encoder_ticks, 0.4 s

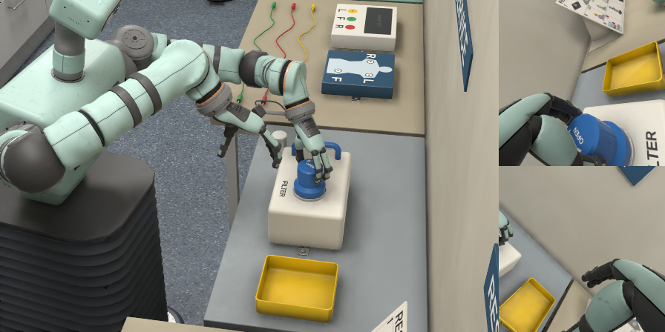R joints 132 73 -83 104 -116 95 -153, 540 -163 334, 0 0 -100, 100 9 0, 81, tips 13 -10 103, 18 89 104, 3 90 105. L joints 81 41 -39 95 92 -100 55, 597 57 155, 0 1 -100, -81 59 1, 47, tips 12 -10 105, 19 -70 105, 3 -69 105. Torso joints 158. Base. Camera 896 -1144 1091, -27 75 -60, 95 33 -2
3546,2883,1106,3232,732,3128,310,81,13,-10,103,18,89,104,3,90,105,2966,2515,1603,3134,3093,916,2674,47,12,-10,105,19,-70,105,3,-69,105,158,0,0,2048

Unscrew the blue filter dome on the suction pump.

3547,2883,1106,3230,732,3129,308,81,13,-10,103,18,89,104,3,90,105,3121,2486,1391,3125,3128,617,3487,32,16,-38,98,17,-50,102,4,-60,104,158,0,0,2048
